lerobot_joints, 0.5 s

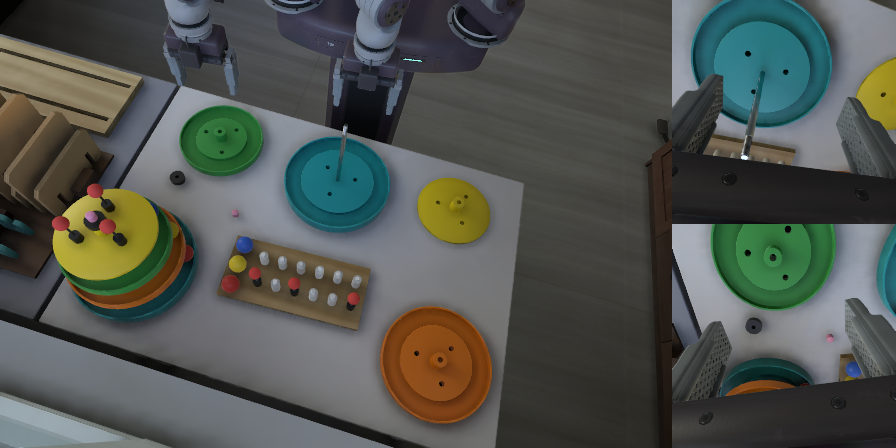R joints 34 4 25 132 0 19 -34, 260 -322 228, 0 0 -100, 0 100 0, 94. L joints -48 12 16 129 -1 23 48, 245 -12 234, 0 1 -100, 0 100 1, 94. Torso joints 752. Base. Camera 837 -24 887, -44 0 -90, -16 98 8
{"right_j1.pos": 33.6, "right_j2.pos": 3.8, "right_j3.pos": 25.0, "right_j4.pos": 131.8, "right_j5.pos": 0.1, "right_j6.pos": 19.4, "right_j7.pos": -33.7, "right_grip.pos": 100, "left_j1.pos": -47.6, "left_j2.pos": 12.0, "left_j3.pos": 15.9, "left_j4.pos": 129.5, "left_j5.pos": -0.9, "left_j6.pos": 23.0, "left_j7.pos": 48.4, "left_grip.pos": 100, "t1.pos": 751.8, "forward.pos": 0.0, "left.pos": 0.0, "turn_left.pos": 0.0}

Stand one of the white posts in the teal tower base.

{"right_j1.pos": 33.7, "right_j2.pos": 2.0, "right_j3.pos": 24.6, "right_j4.pos": 131.8, "right_j5.pos": 0.0, "right_j6.pos": 21.6, "right_j7.pos": -33.8, "right_grip.pos": 100, "left_j1.pos": -47.6, "left_j2.pos": 10.9, "left_j3.pos": 14.8, "left_j4.pos": 129.8, "left_j5.pos": -0.9, "left_j6.pos": 24.8, "left_j7.pos": 48.4, "left_grip.pos": 100, "t1.pos": 699.1, "forward.pos": -0.2, "left.pos": 0.3, "turn_left.pos": 0.0}
